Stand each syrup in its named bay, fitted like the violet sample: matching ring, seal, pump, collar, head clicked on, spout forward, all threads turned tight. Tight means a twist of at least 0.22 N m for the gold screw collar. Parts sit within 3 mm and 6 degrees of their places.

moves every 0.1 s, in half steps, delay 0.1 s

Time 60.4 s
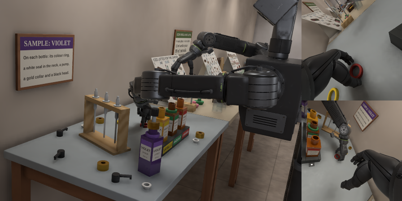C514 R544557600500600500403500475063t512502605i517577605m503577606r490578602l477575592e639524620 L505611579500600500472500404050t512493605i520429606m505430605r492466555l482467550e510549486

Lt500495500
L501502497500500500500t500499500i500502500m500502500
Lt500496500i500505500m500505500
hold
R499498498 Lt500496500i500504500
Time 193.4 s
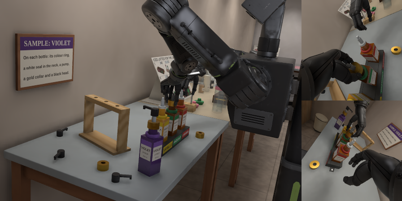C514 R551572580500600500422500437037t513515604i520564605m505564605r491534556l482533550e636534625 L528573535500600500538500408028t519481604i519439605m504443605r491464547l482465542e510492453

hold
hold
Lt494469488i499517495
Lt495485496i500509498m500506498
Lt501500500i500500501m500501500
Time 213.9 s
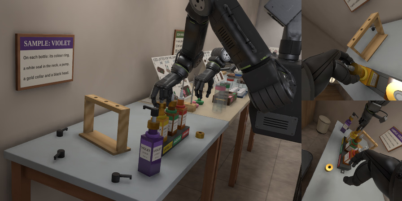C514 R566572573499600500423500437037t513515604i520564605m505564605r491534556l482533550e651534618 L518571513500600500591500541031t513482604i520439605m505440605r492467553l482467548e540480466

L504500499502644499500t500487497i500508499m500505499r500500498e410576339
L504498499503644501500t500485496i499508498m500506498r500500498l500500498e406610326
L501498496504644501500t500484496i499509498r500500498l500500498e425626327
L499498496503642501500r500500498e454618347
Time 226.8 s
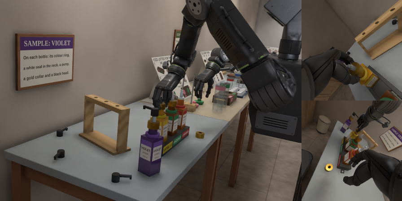C514 R566572573500600500423500437037t513515604i520564605m505564605r491534556l482533550e650534618 L518572514500600500565500576032t512484605i520439605m505440605r492466555l482467550e540482472

L501498497500628500500t501485496i499509498l501500498e473498406
L503498497500632500500i499511498m500504499r500500498l501500498e449520382
L504500499500634500500t501484496i499513497m500506498r500500498e426554359
L504500499502634499500r500500498l500500498e410594339
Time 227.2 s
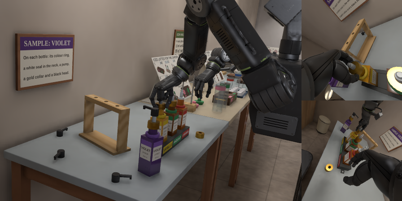C514 R566572573500600500423500437037t513515604i520564605m505564605r491534556l482533550e651534618 L518572513500600499598500518028t513480604i519438605m505442604r492467552l483467547e536481459

L501498497503632501500r500500498l500500498e419616333
L501498496503632501500e442620342
L498498494503622501500t500488498i500508499m500503499r500500499
L499498496503584501500t500497500i500502500m500501500r500500501
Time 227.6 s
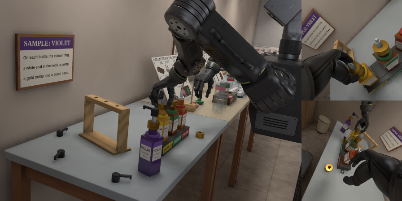C514 R565572573500600500422500437037t513515604i520564605m505564605r491534556l482533550e651534618 L518572514501600499583499444028t513481604i520438605m505443604r492467550l482467545e523497433

L499498498503534501500t500501500i500499500m500499500l500500501
L502498499502470499500t500501500i500499500m500499500
L502498499502418499500t500502500i500498500m500498500
L502500499502386499500t500502500i500498500m500497500e497460599
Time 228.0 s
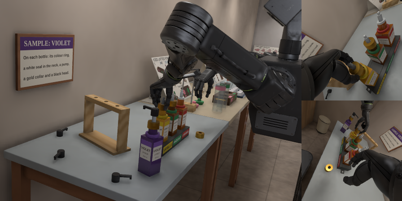C514 R566572573500600500422500437037t513515604i520564605m505564605r491534556l482533550e651534618 L518572513500600499563500422031t512483605i520437605m505441604r492467551l482467546e522503424

L503498501500372500500t501505500i500496500m500494500r500500501l500500501e520428633
L503498501501366502500t501505500i500498500m500494501r500500502e556398656
L502498499499364503500t501504500r500499503l500500503e585390667
L501496497499364504500t500501500l500500503e593410660
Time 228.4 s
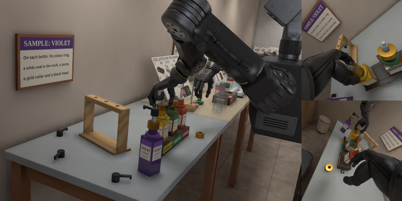C514 R566572573500600500423500437037t513515604i520564605m505564605r491534556l482533550e651534618 L518572514502600500598498478040t513487605i520433605m505436605r492467552l482467547e524493443

L499496496499364504500t500495500i500503500m500503500r500500503l500500503e575448639
L499496496499364503500t500494500i500505500m500505500e560476621
L501498497498374501500t500495500i500505500m500505500e543496597
L501498497498412501500t500501500i500505500m500505500
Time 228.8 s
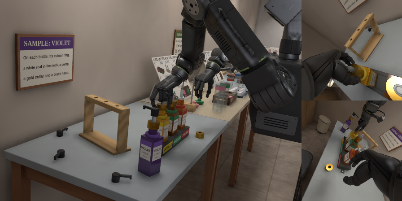C514 R566572573500600500422500437037t513515604i520564605m505564605r491534556l482533550e651534618 L518572513501600501585499552037t512486605i520436605m505437605r492466555l482467550e536482466

L502498499499462503500t501498500i500501500m500501500
L501498497501528502500t501492499i500502500m500502499r500500499l500500499
L501498496500580500500t502484497i499505499m500505498r500500497l500500498
L501498496500612500500t501487497m500504498l501500498e485488429
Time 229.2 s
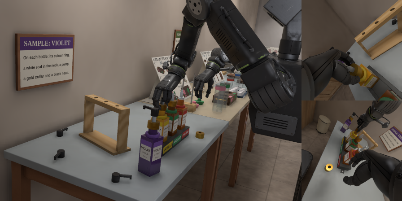C514 R566572573500600500423500437037t513515604i520564605m505564605r491534556l482533550e650534618 L518572514500600500565500576033t512485605i520439605m505440605r492467556l482467550e540482473

L501500497500626500500t500487497i499506498m500505498r500500497l501500498e469498407
L503500497500632500500t500486497i500507498m500506498l501500498e450520384
L504500499500634500500t500484496i500508498m500507498r500500498e429552360
L504498499502634499500r500500498l500500498e410594339
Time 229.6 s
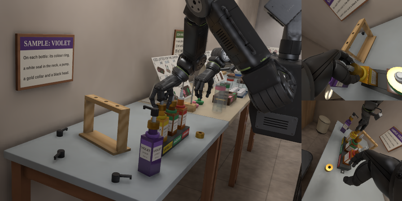C514 R566572573499600500423500437037t513515604i520564605m505564605r491534556l482533550e651534618 L518572513500600499598500518030t513483604i520439605m505441605r492467552l483467547e536481459

L501498497503634501500t500482496i499509498m500508498r500500498e419616334
L499498496503632501500t499483496i499510498r500500498l500500498e439624341
L498498494503622503500t499488498i499507499m500506499
L501498496503586501500t500497500i500502500m500502500r500500501l500500501
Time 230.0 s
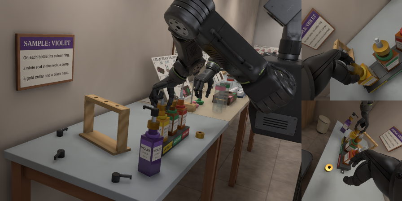C514 R565572573500600500422500437037t513515604i520564605m505564605r491534556l482533550e651534618 L518573514501600499583499444030t513482604i520439605m505441605r492467550l482467545e523497433

L501498496503536501500t500501500i500499500m500499500
L501498497502470499500t500501500i500499500
L499500498502418499500t500502500i500498500m500498500
L502500499502386499500t500502500i500498500m500498500e498456601
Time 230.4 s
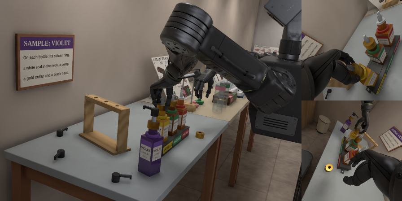C514 R566572573500600500422500437037t513515604i520564605m505564605r491534556l482533550e651534618 L518572513500600499563500422033t513484605i520437605m505439605r492467551l482467546e522504424

L502498499500374500500t500503500i500497500m500497500e522424632
L502498499499368503500i500498500m500496500e557394658
L502496499499366503500t500502500r500500502l500500501e585388667
L499496498499364504500t499501500i500499500e593410660
